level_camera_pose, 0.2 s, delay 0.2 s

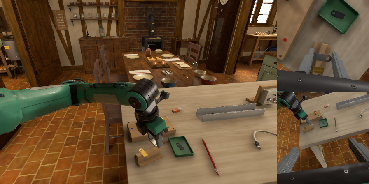R 201 173 25, -6 48 88, 100 3 5, 110. L 58 396 417, 23 96 15, 55 0 -83, 38. Camera 473, 0 44 90, 100 1 0
R550543256494548588600503505110 L514599354523596515555500417038

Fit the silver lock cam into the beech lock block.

R550543256494547588600503505110 L515598355522596516560500420029
